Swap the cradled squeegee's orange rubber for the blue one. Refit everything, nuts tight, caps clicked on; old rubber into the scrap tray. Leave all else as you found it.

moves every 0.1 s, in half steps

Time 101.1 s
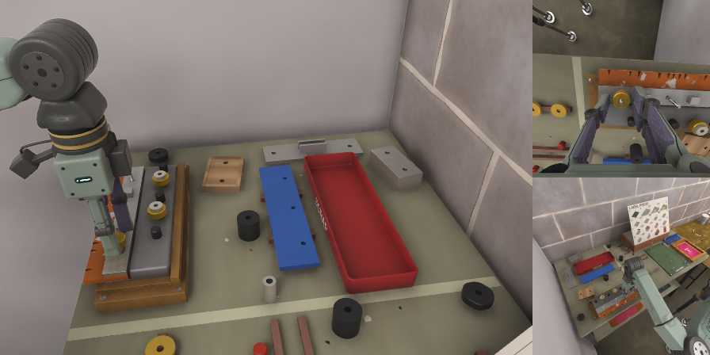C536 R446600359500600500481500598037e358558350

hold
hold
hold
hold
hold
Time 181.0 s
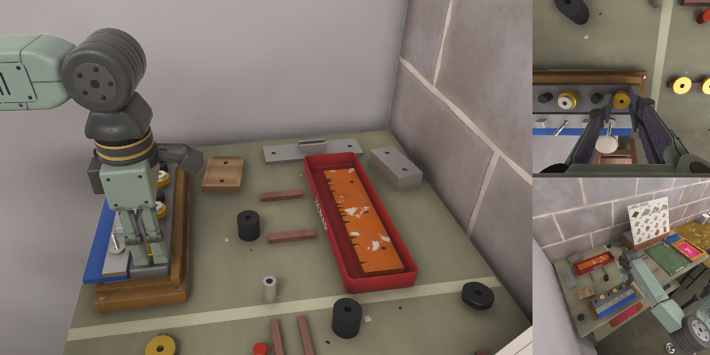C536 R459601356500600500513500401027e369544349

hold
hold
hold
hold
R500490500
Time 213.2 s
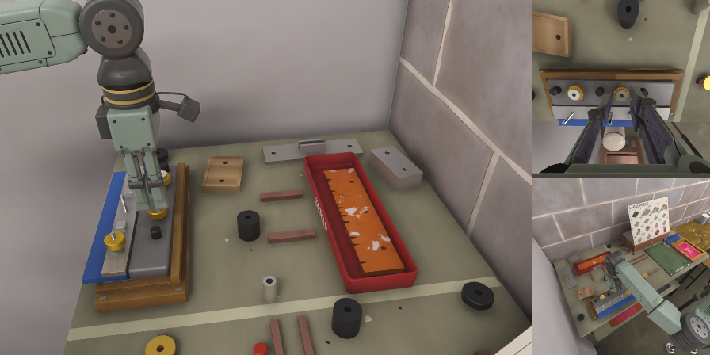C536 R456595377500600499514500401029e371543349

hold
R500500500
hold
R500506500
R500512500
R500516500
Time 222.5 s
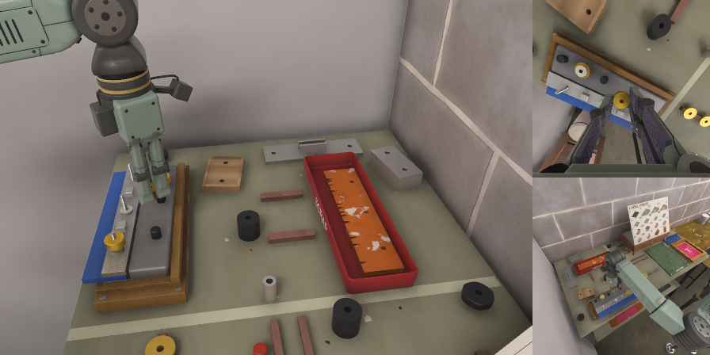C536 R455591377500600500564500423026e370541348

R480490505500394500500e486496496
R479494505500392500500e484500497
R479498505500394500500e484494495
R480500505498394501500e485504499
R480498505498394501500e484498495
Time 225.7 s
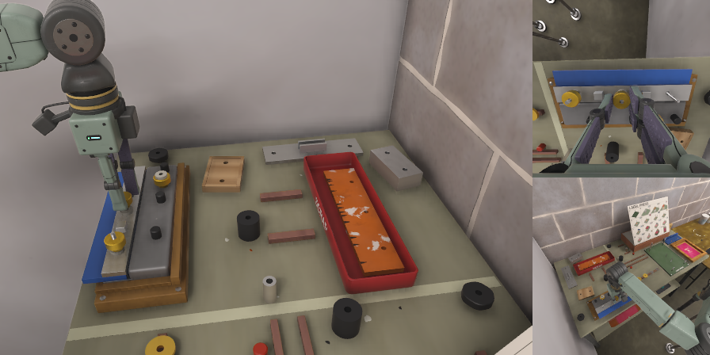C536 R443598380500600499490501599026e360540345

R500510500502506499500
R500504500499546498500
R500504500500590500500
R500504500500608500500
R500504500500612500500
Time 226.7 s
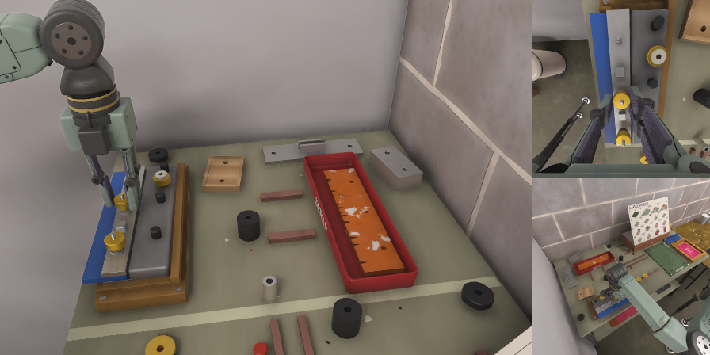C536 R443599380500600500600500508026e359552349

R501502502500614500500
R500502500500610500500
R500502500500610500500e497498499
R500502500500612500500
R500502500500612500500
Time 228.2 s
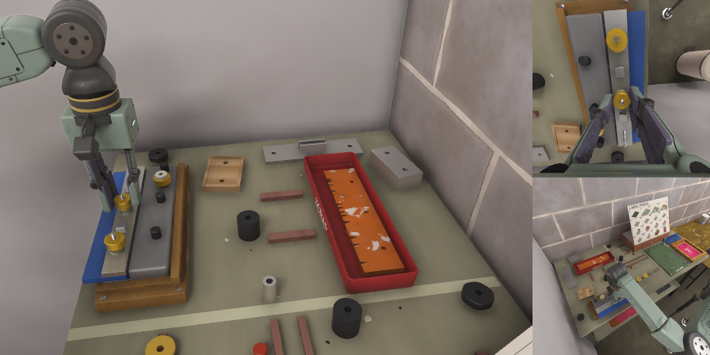C536 R443599380500600500400500506026e360554350

R500500500500612500500
R500500500500610500500
R500500500499610498500
R500500500499604498500
R500500500500566500500
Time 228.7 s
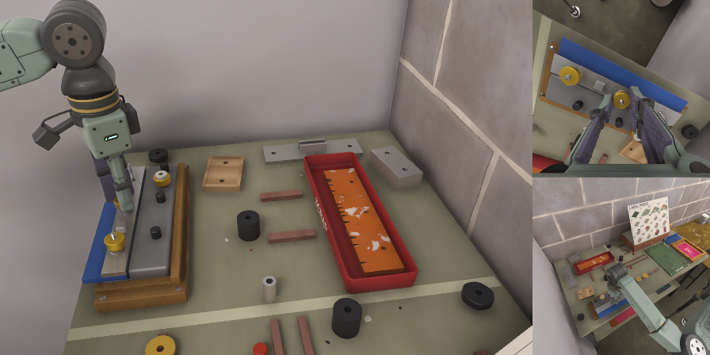C536 R443599380500600500449500586026e360558351

R500500500500522500500
hold
hold
R500500500500450500510
R500500500500400500506
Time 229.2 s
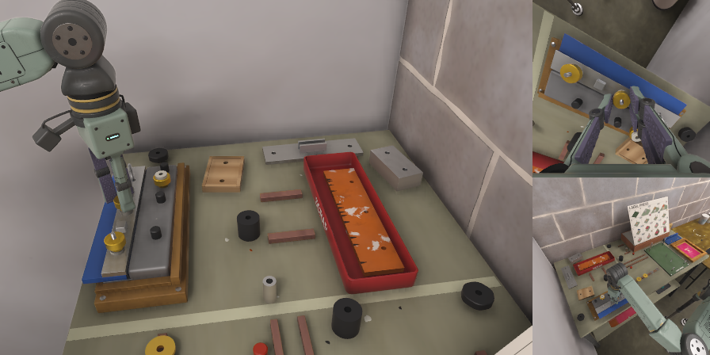C536 R443599380500600500432500574029e360558351

R500500500500382500500
R501500502500382500500
R501500502500380500500e495472491
R500500500499382498500
R500500500500384500500
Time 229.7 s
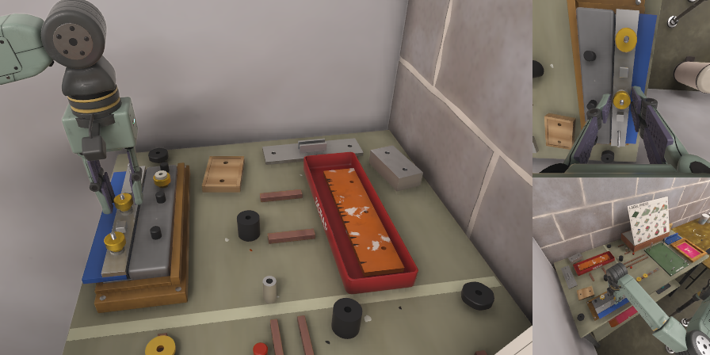C536 R443599380500600500404500472032e359552349

R500500500500384500500
R498500501500380500500
R498498501500382500500
R500498500500382500500
R500500500500384500500e498488494
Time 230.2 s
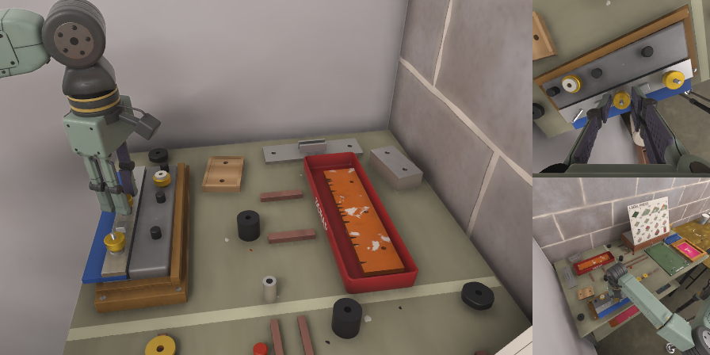C536 R443599380500600500484500401032e359545346

R498500501500382500500e497500499
R500500500500382500500
R500500500500382500500e498504501
R500500500500382500500
R500502500500384500500e499496498
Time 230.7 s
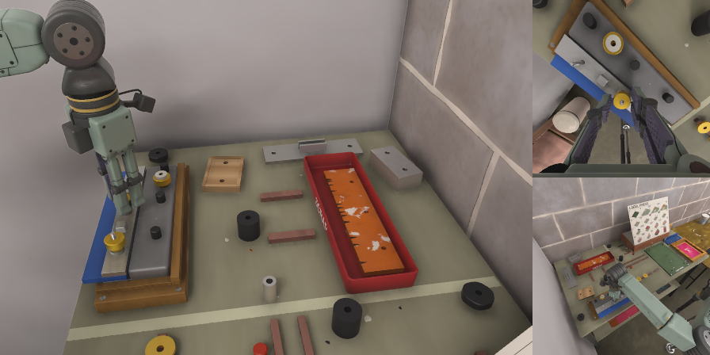C536 R443599380500600500582500443032e359544346

R499500498500384500500e498502501
R499500498500382500500e497500499
R500500500500382500500e499508503
R502500499500384500500
R502500499500384500500e502498499
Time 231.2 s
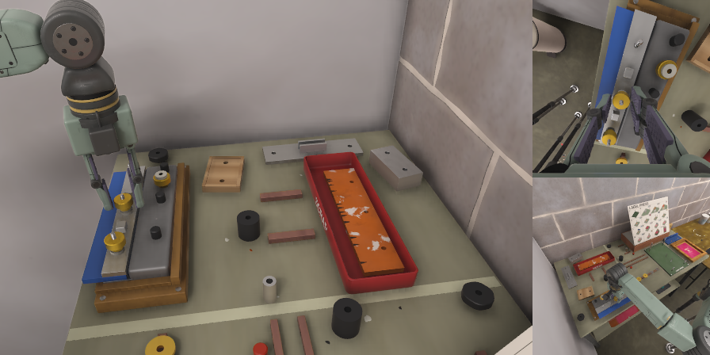C536 R443599380500600500592500538032e359544346

R500500500500382500500e501504502
R500500500500396500486
R500500500500482500500
R499500498500568500500
R500500500500612500500
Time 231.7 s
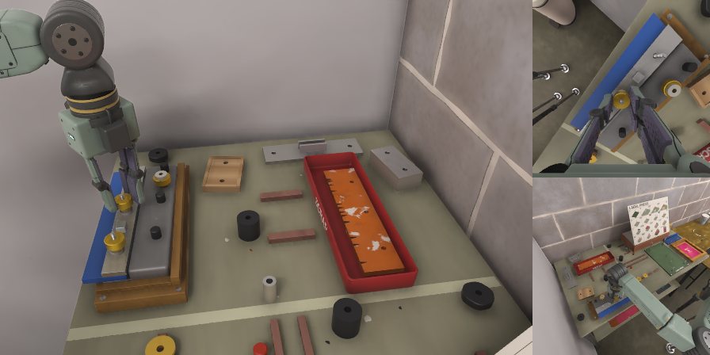C536 R443599380500600500578500562026e359545346

R500500500500620500500
R500500500500618500500
R501500502500616500500
R501500502500618500500e501534510
R501500502500618500500
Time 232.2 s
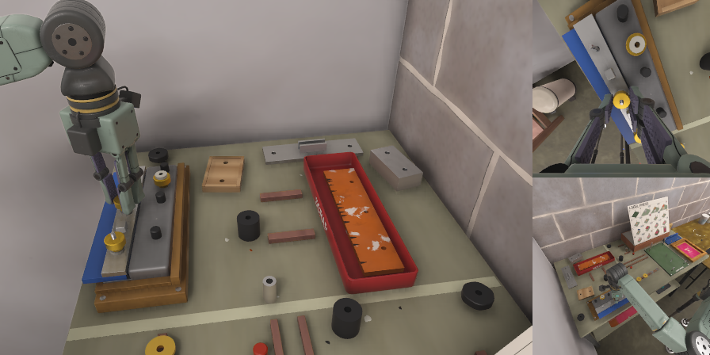C536 R443599380500600500590500457026e359553349

R500500500500618500500
R500500500500618500500e499494498
R500500500500618500500
R500500500500620500500
R500500500500616500500e500500500
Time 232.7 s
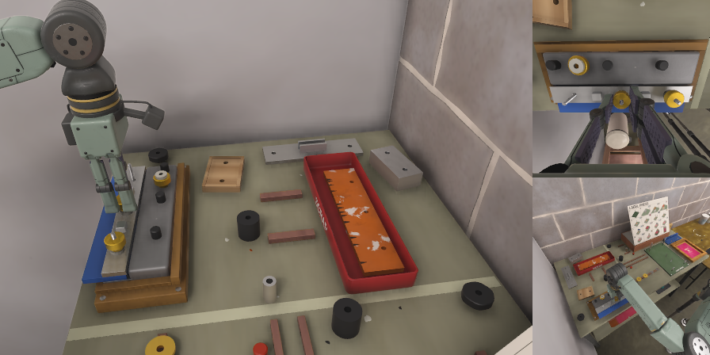C536 R443599380500600500501500400026e360555350

R500500500500618500500e499486496
R500500500500620500500
R500500500500620500500
R500500500500618500500e500500500
R500500500500618500500e499488496
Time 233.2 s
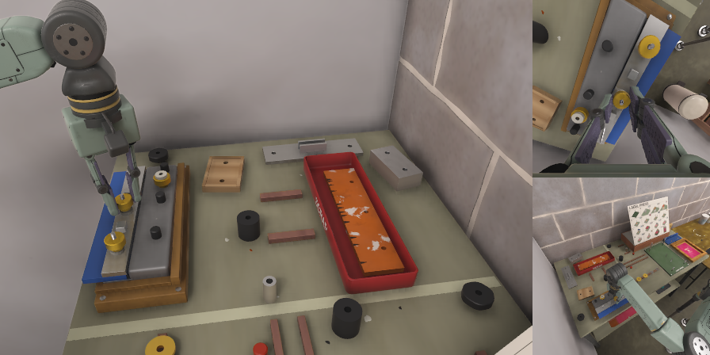C536 R443599380500600500416500447026e360555350

R500500500500618500500
R500500500500620500500e501506502
R500500500500618500500e497490497
R500500500500620500500
R500500500500618500500
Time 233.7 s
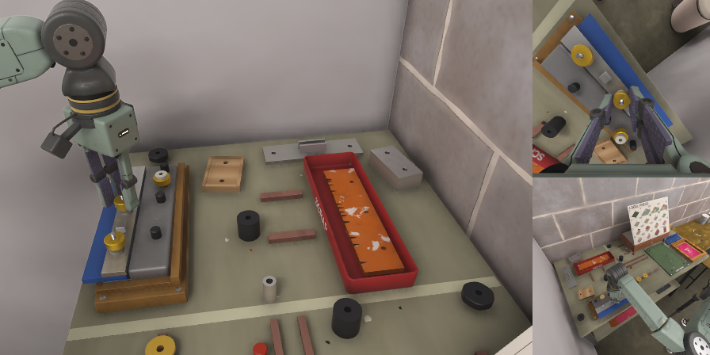C536 R443599380500600500421500561026e360555350

R500500500500608500500
R500500500500570500500
hold
R500500500500504500500
hold
hold
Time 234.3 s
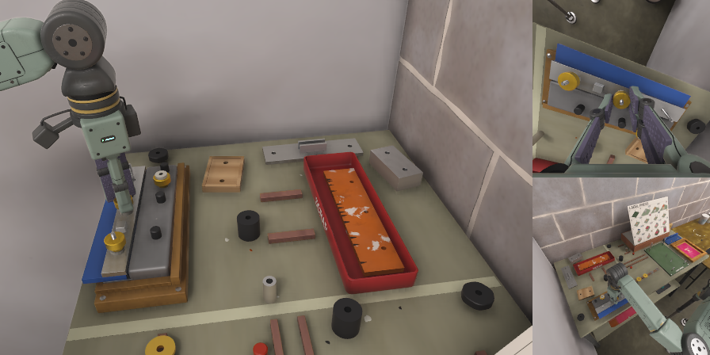C536 R443599380500600500453500589026e360557350

R500500500500450500510
R500500500500400500506
R500500500500382500500
R500500500500384500500
R500500500499382498500
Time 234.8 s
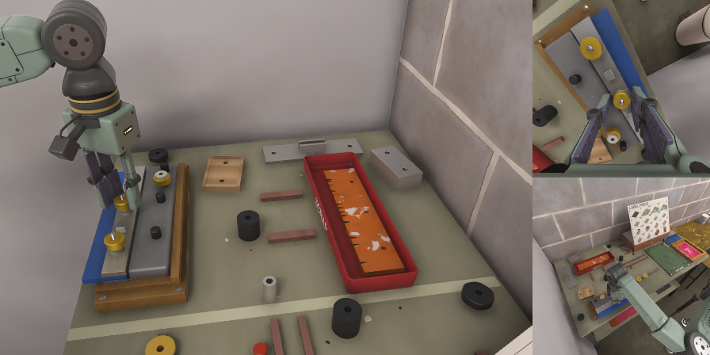C536 R443599380500600500403500526032e360553349

R499500503500384500500
R501498502500380500500e499468490
R500500500500384500500
R500500500500380500500
R500500500500382500500
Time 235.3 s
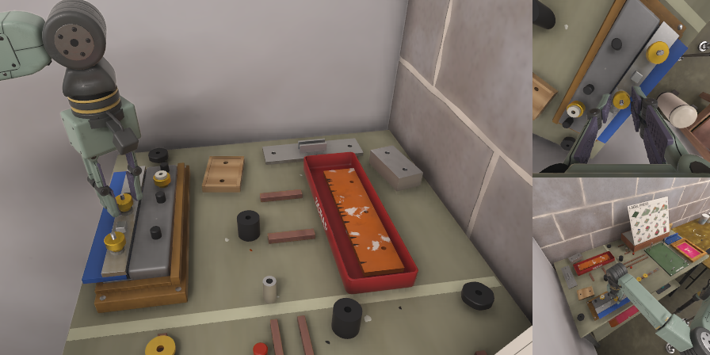C536 R443599380500600500434500425032e359546347

R500500500500380500500e498490494
R498500501500380500500e497498497
R498500501500382500500e497500499
R500498500500382500500e496504501
R502500499500382500500
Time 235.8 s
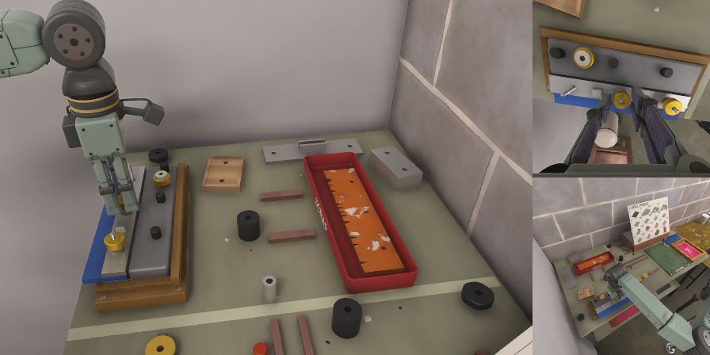C536 R443599380500600500538500408032e359544346

R500500500500380500500e498502501
R499500498500380500500e498504501
R499500498500382500500e497496497
R500500500500382500500e500500500
R500500500500384500500
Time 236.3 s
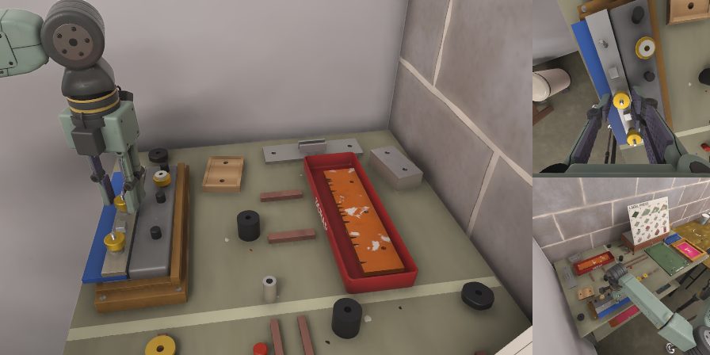C536 R443599380500600500600500495032e359544346

R500500500500382500500e499508503
R499498498500380500500
R500502500500380500500e500500500
R500500500500396500486e501508504
R502500499500480500500
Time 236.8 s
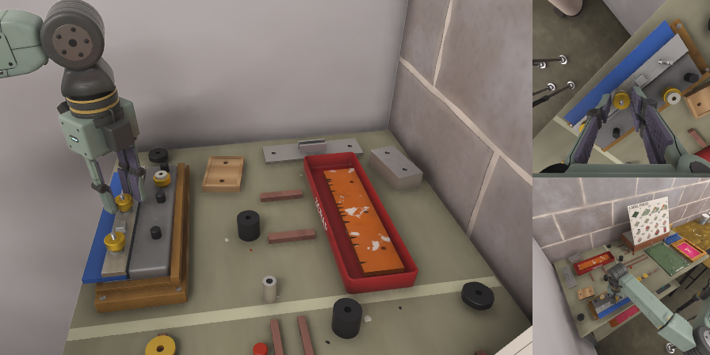C536 R443599380500600500552500585032e359544346

R500500500500570500500
R500500500500610500500
R500500500500618500500
R501502502500616500500
R500500500500616500500e501528508
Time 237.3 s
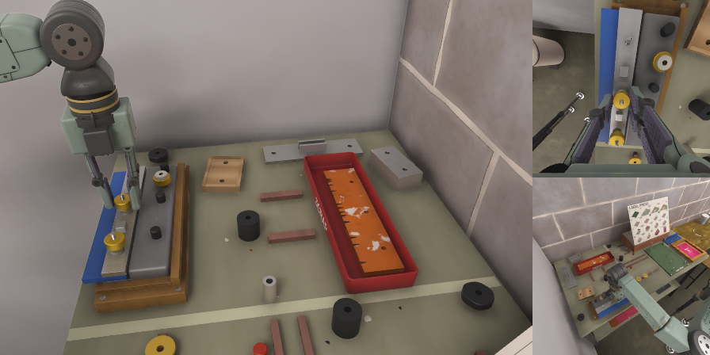C536 R443599380500600500599500511027e359551348

R500500500502618499500
R500500500500618500500
R501500502500618500500e503502501
R501500502500620500500e499494498
R500500500500620500500
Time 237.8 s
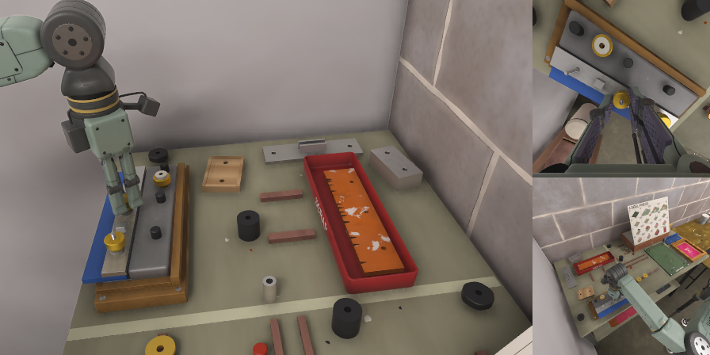C536 R443599380500600500553500415026e359554349

R500500500500618500500e501508502
R500500500500616500500e499492498
R500500500500616500500
R500500500500618500500
R500500500500618500500e499494498
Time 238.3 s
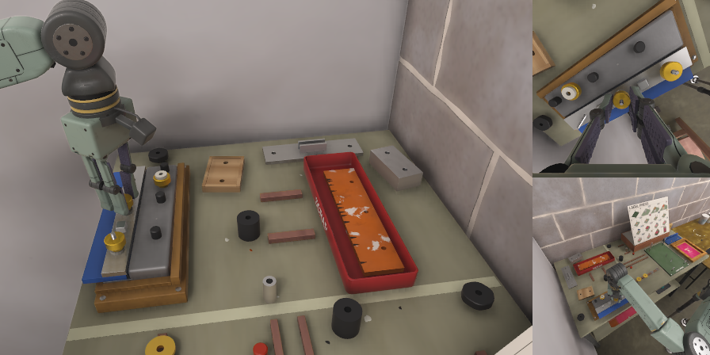C536 R443599380500600500448500415026e360556350

R502500499500620500500e499488496
R500500500500618500500
R500500500500618500500
R500500500500620500500e497492497
R500500500500620500500
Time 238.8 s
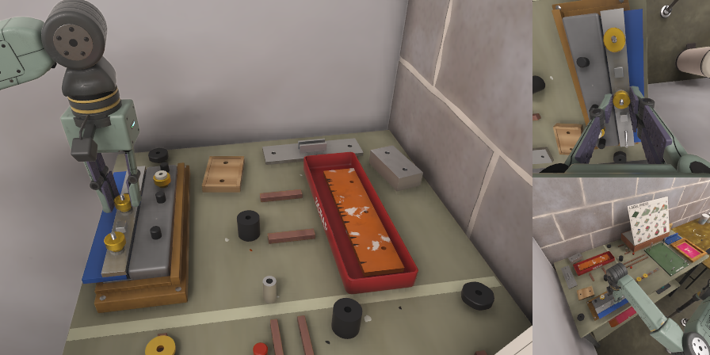C536 R443599380500600500400500510026e360555350

R500500500500620500500
R500500500500618500500
R500500500500610500500
R500500500500566500500
R500500500500526500500
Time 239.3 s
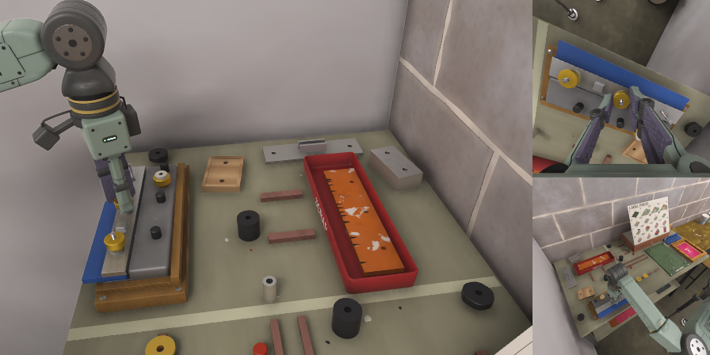C536 R443599380500600500451500587026e360558350

hold
hold
R500500500500450500510
R500500500500400500506
R500500500500384500500
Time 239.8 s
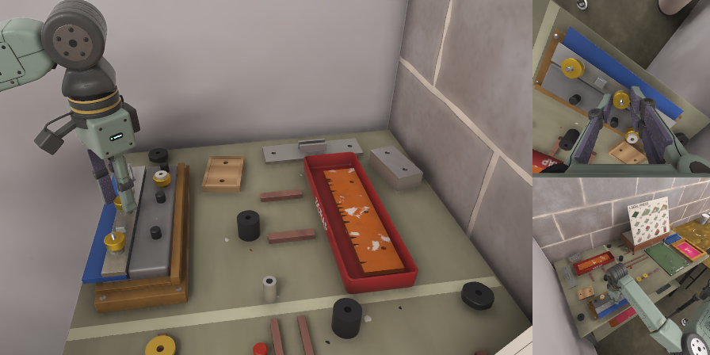C536 R443599380500600500425500566032e360557350

R500500500499380498500
R500500500499380498500
R500500500500382500500
R498500501500384500500e499466490
R501500502500384500500
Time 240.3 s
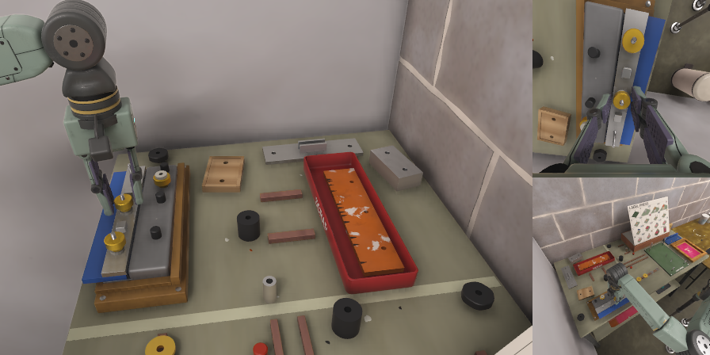C536 R443600380500600500408500461032e359550348

R500500500500382500500
R500500500499382498500
R498500501499382498500
R498500501500382500500e499496498
R500500500500380500500
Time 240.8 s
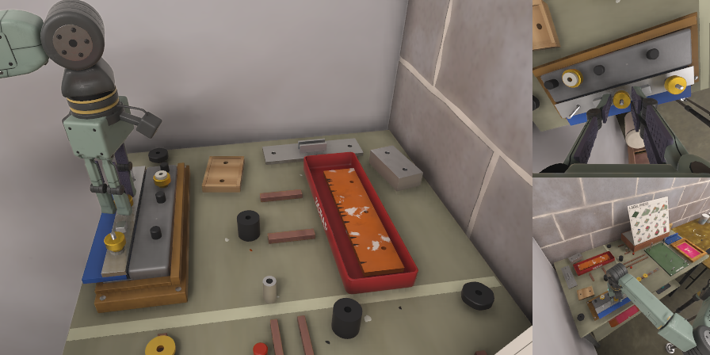C536 R442599380500600500495500400032e359544346

R502500499500380500500e502496499
R499498498500384500500e499506503
R500500500500384500500
R500500500500384500500e501506502
R500498500500382500500
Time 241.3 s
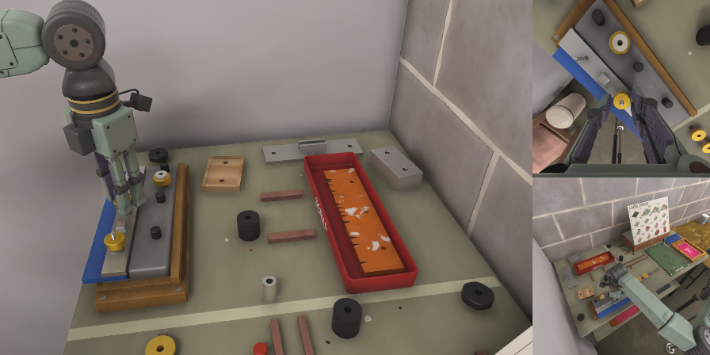C536 R443599380500600500588500452032e359544346

R500500500499382498500e500500500
R500500500500384500500e499506503
R499502498500380500500
R500500500500382500500e500500500
R499498498500382500500e498504501
